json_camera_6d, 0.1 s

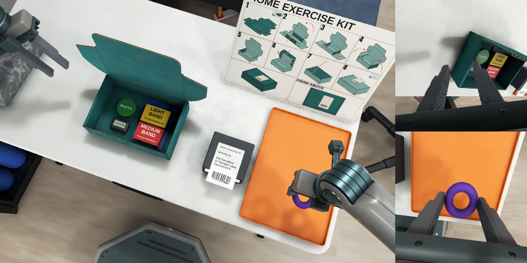R 273 164 891, 0 27 96, 94 32 -9, 61. L -378 -172 937, 44 42 79, 89 -35 -31, 42. Base. Camera 1767, 0 -27 -96
{"right": {"position": [0.273, 0.164, 0.891], "rotation": [0.328, -0.911, 0.251, 0.945, 0.316, -0.091], "gripper": 0.061}, "left": {"position": [-0.378, -0.172, 0.937], "rotation": [-0.147, -0.839, 0.524, 0.887, -0.346, -0.306], "gripper": 0.042}, "base": [0.000, 0.000, 0.000]}

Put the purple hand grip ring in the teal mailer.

{"right": {"position": [0.214, 0.127, 0.899], "rotation": [0.328, -0.910, 0.252, 0.945, 0.316, -0.088], "gripper": 0.052}, "left": {"position": [-0.374, -0.183, 0.929], "rotation": [-0.232, -0.757, 0.610, 0.840, -0.472, -0.267], "gripper": 0.042}, "base": [0.000, 0.000, 0.000]}
